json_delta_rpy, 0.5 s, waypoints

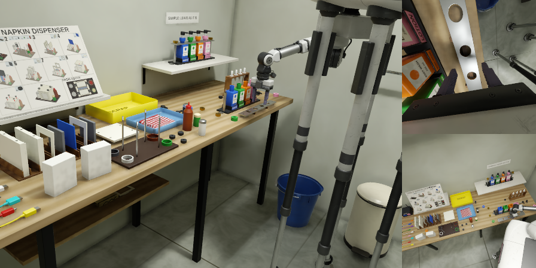R 546 137 53, 0 0 -100, -83 -56 0, 57. Base. Camera -1061 1085 581, 86 -34 -38, -33 -94 8

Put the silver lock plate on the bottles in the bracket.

{"arm": {"position": {"x": 1.0, "y": -0.2, "z": -28.6}, "rotation": {"roll": 0.0, "pitch": -0.1, "yaw": -0.2}}, "base": {"forward": 0.0, "left": -0.1, "turn_left": 0.0}}
